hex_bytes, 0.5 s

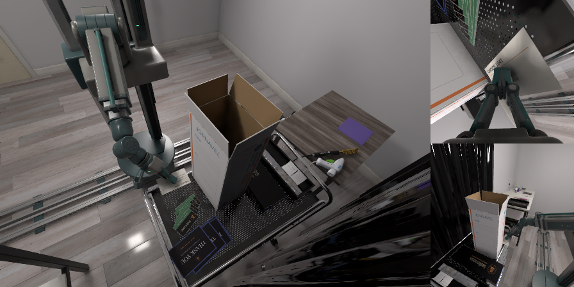R -123 770 365, 68 71 -19, -68 71 19, 0. Camera 786, 5 81 59, 100 -7 0

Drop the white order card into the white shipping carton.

7D681B6BCB727FC7E8FFF
